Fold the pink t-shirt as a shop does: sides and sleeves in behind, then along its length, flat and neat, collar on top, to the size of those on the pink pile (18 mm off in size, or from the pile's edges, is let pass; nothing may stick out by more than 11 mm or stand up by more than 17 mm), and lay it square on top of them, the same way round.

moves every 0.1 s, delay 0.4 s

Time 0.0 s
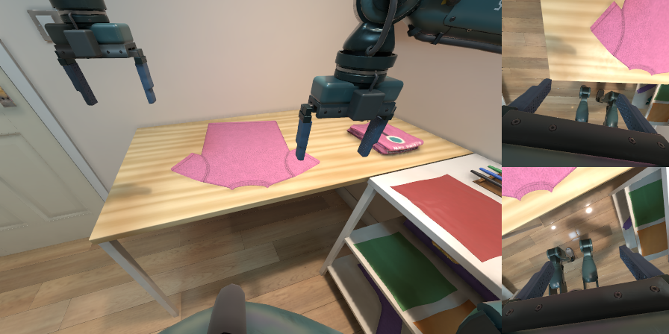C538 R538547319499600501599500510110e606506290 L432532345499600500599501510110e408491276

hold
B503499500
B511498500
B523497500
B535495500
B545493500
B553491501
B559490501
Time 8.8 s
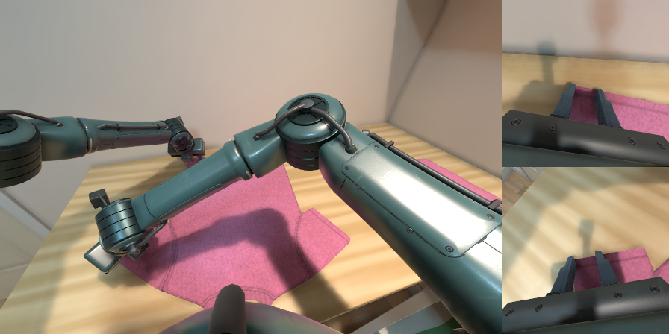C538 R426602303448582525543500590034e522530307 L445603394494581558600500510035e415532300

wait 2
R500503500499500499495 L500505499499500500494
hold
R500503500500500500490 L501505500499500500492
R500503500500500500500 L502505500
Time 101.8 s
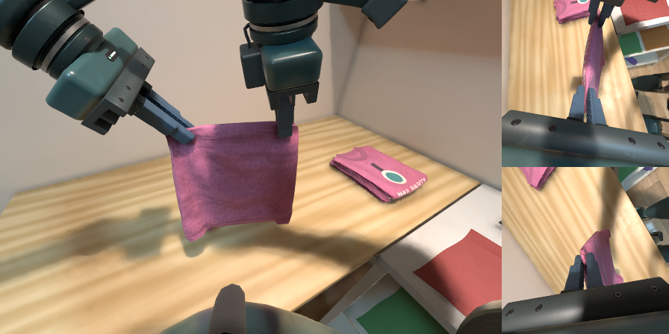C538 R514532313515595527510525404007e579478281 L478532310555579526509525404006e383507262

hold
hold
hold
hold
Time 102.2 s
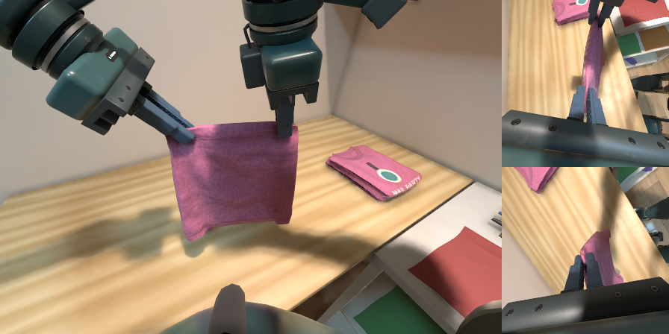C538 R514532314515595527510526404007e578478281 L478532310555579526509525404006e383507262

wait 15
B499495500
B498487500
B496479500
B495473500
B494470500
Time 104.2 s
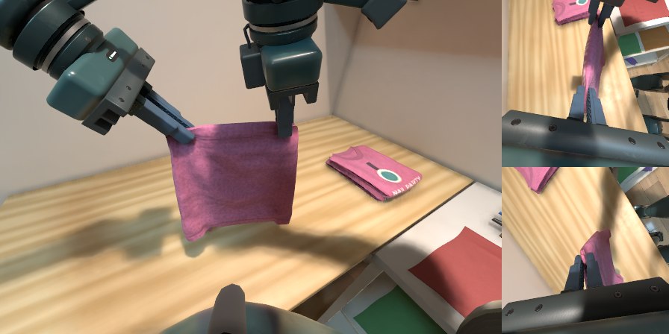C538 R514532314515595527510526404007e579478281 L478532310555579526509525404006e383507262

B494469500
B495472501
B496478501
B498485500
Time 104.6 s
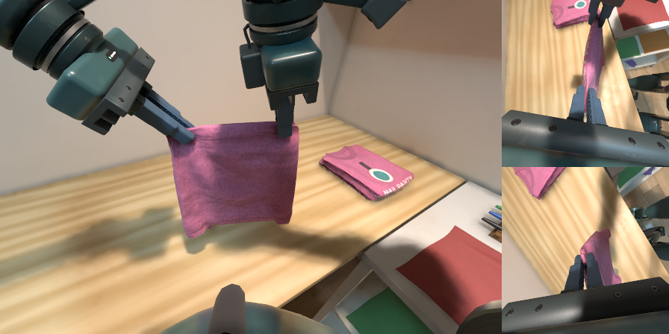C538 R514532314515595527510526404007e579478281 L478532310555579526509525404006e383507262

B499493499
B500499491
B500501475
B500501457
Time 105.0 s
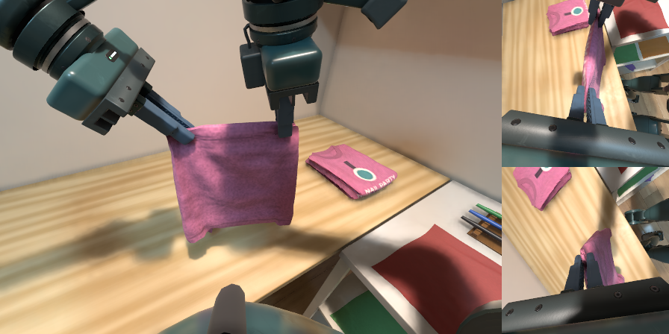C538 R514532314515595527509526404007e578478281 L478532310555579526509525404006e383507262

B500500444
B500500439
B500500443
B500500454
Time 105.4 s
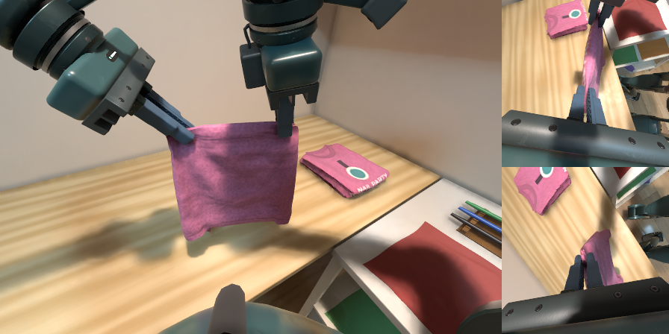C538 R514532314515595527510526404007e579478281 L478532310555579526509525404006e384507262

B500500471
hold
hold
hold
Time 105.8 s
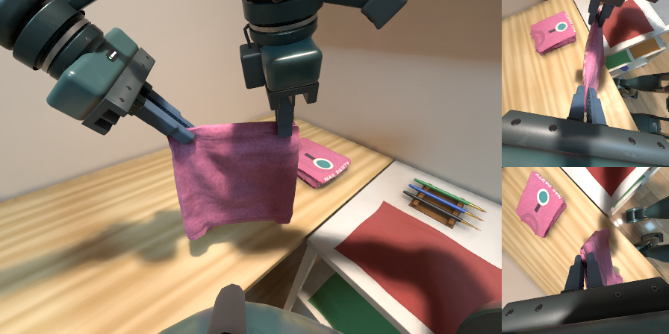C538 R514532314515595527510526404007e578478281 L478532310555579526509525404006e383507262

hold
hold
hold
hold
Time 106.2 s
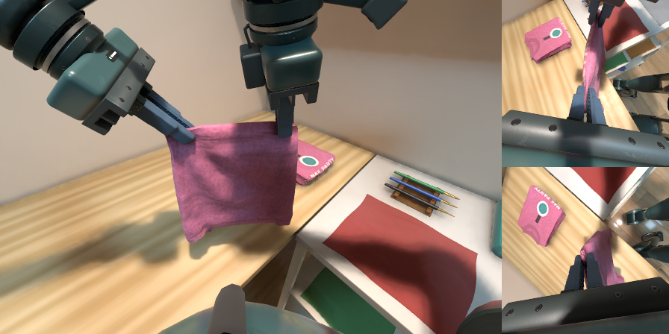C538 R514532314515595527510526404007e579478281 L478532310555579526509525404006e383507262

hold
hold
hold
hold
hold
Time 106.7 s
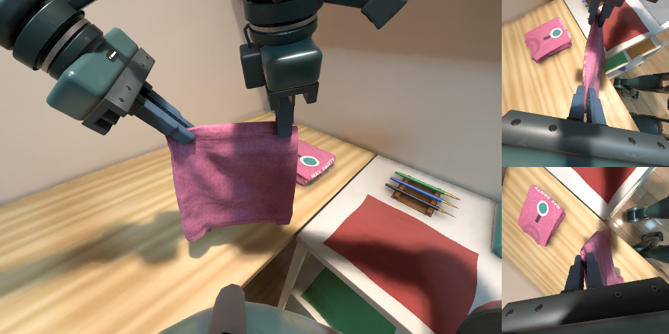C538 R514532314515595527510526404007e579478281 L478532310555579526509525404006e383507262

R500500501 L500500501
R501500505501500500500 L501499504501499500500
R502499509502499500500 L502499507
R503499513503498500500 L503499510502499500500
R503499516504498500500 L503499512503498500500
R503499518504498500500 L503498515503497500500
R504498520505497500500 L504498517503497500500
R504498523506497500500 L505498518504497499500
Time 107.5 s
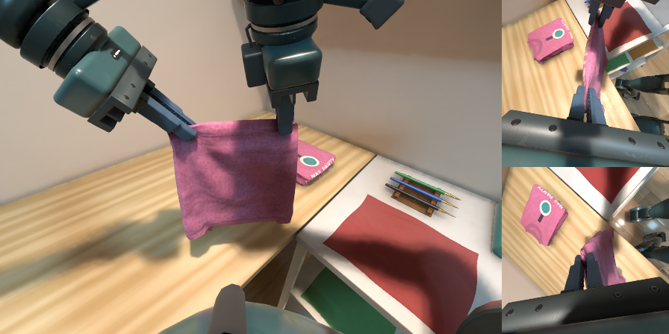C538 R514532316515595529511527404007e579479282 L479532312555579528511526404006e384507263

R504498525506496500500 L505498519505496499500
R504498527506496500500 L505498521505496500500e508493505
R505498529507496500500e503503502 L506498523505496500500
R506497529507496500500 L506497523505496500500
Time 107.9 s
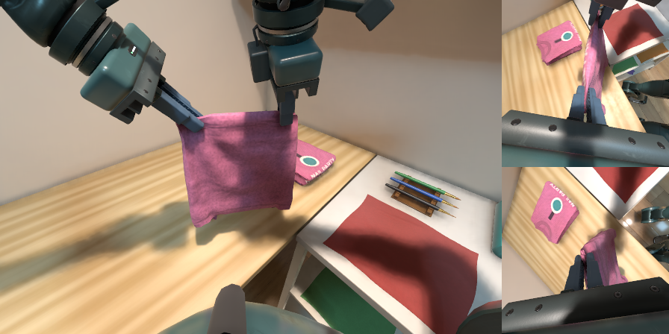C538 R516531324513592536515534407007e580480283 L480531319554578533514530406006e386505266

R505497529507496500500 L506498523505496500500
R505498530507496501500 L506498524504495500500
R505498530507496501500 L506498524505495500500
R505498529507496501500 L507498523505496500500
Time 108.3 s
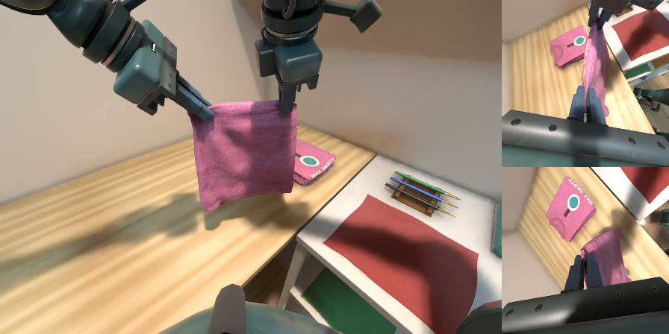C538 R517530336511589545520542411007e581482285 L483530328552574542520537409006e389503268

R504499529507496501500 L506498523505496500500
R505499530507495501500 L506498524505496500500e513493507
R505499529507495501500 L506499523505496500500
R504498529507496501500e503505504 L507498523505495500500
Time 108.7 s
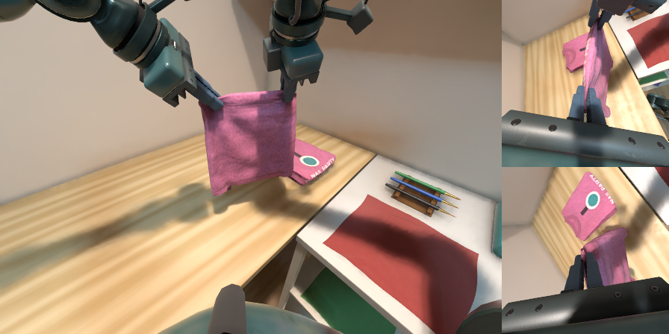C538 R519529349507584553524550417007e583485287 L485529338549572550526543414006e394501273

R504499529507496501500e502505504 L506499524504495500500
R504499529507496501500 L506499523504496501500
R505500529507496502500 L507500523505496501500
R504500529507496502500 L507500523505496501500
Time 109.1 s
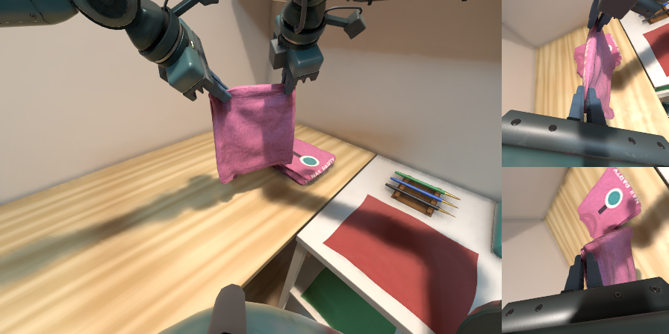C538 R521529362502579562529559424007e585488290 L488529348545568558531549418006e399499276

R504500529507496502500 L507500524505496501500
R504500529507496502500 L506500524505495501500
R504500528507496502500 L506500523505495501500
R504500528507496502500 L507500523504496501500e518497508
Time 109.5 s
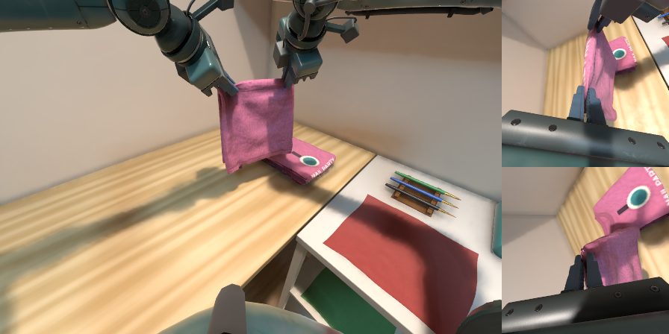C538 R523528374496572569531566432007e586491293 L491529359541564565535554424006e406498281

R504500529506496503500 L507501523504496501500
R504500529506496503500 L507501523505496501500
R504501528507496503500 L507501524505496501500
R503501528507496503500 L506500524504496502500
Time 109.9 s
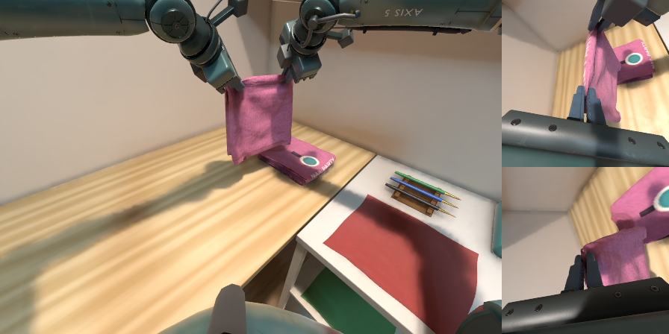C538 R525529387490565575533573441007e587496296 L493529369535561571539560430006e413498285

R504501529506496503500 L506501523504496502500
R503501528506496503500 L507502523505496501500
R503502528506496503500 L507501524505496501500e523503507
R503501528506496503500e492513510 L507501523504496502500
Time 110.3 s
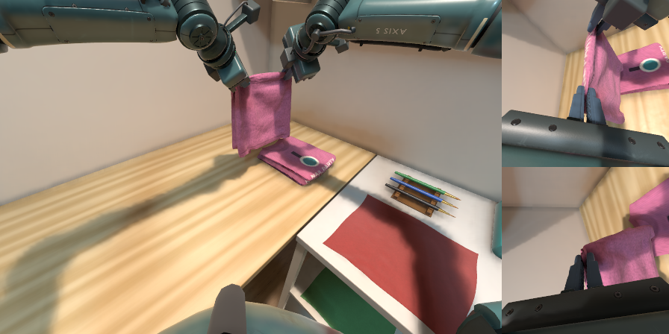C538 R526529399483557580533580450007e587501300 L496529379530557577542564436006e421498289

R503501528506496503500 L507501523504496502500
R503501526506497504500 L506502522504496502500
R502502524505497504500 L506502520504496502500
R502501522505497503500 L506501518503496502500
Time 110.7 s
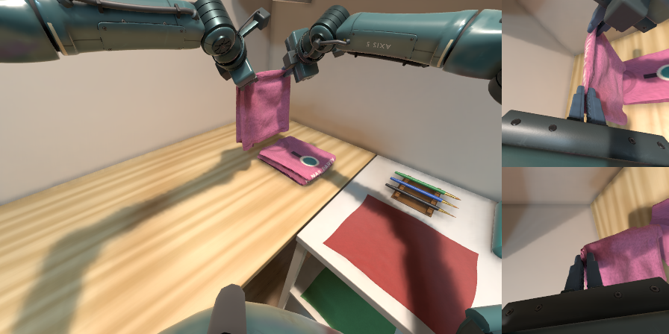C538 R528529412475550583532585458007e585508304 L499530389524553582544569442006e430500293

R502500520504498502500 L505501517503497501500
R502500518504498502500 L505501515503498501500
R502500516504498502500 L504501513503498501500
R502501513503498502500 L503500511502498501500
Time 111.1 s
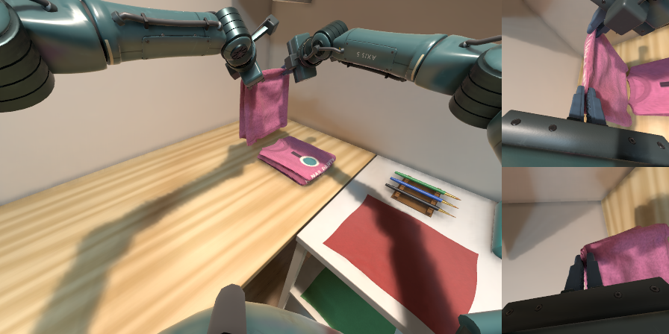C538 R529530423469542585529590466007e581515309 L502531398518549585544573449006e440504296

R501501511502499502500 L503500508502498501500
L502500504
R500500502501500500500
L499499500
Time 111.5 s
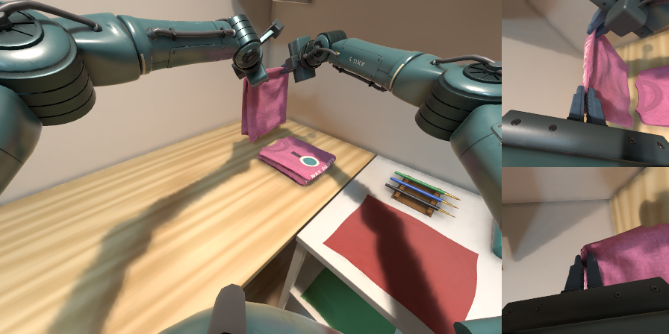C538 R530531430465537586527592471007e575521313 L504531405514546588545576453006e448508299

hold
hold
hold
hold
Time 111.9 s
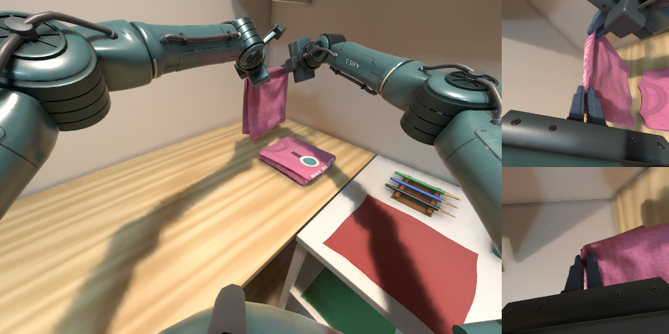C538 R530531432464535586526593473007e572524314 L505531406513545588545577454006e451510299

hold
R500499500
hold
hold
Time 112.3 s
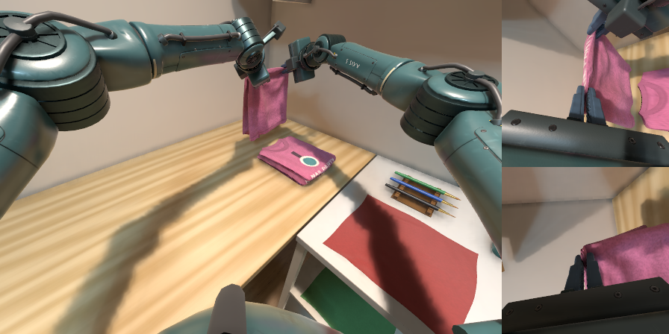C538 R530531432464535586526593473007e572524314 L504531406513545588545577454006e451510299

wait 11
R500503500 L500503500
R500507500 L500507501
R500511500 L500510501
R500512500 L500512500
R500514500 L500514500
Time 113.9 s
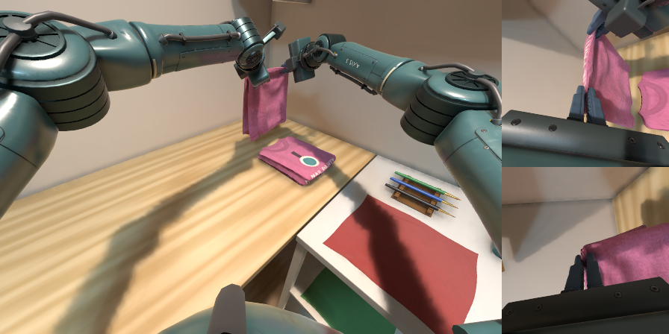C538 R530531432464535586526593473007e572524314 L504531406513545588545577454006e451510299

R500515500501499500500 L500516500
R501517500500499500500 L500517500499499500500e501504501
R501517499 L501517499e501503500
R503517496499499500500 L504517496499500500500e501502501
